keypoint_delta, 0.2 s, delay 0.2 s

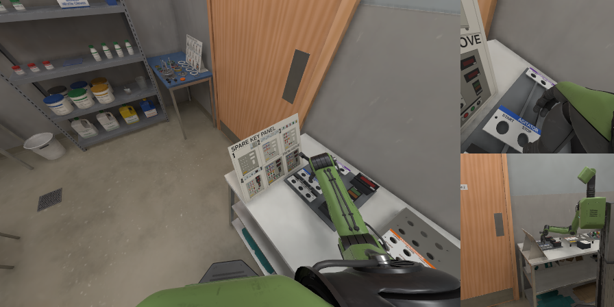R 426 655 411, 2 100 0, 86 -1 52, 55, tips 15 11 124, 24 82 126, 6 82 125, -10 40 66. Base. Camera 718, 0 76 65, 100 0 0

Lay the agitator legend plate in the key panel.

R498510498494500497502501502t500500500i500500500m500500500r500500500 B500500500
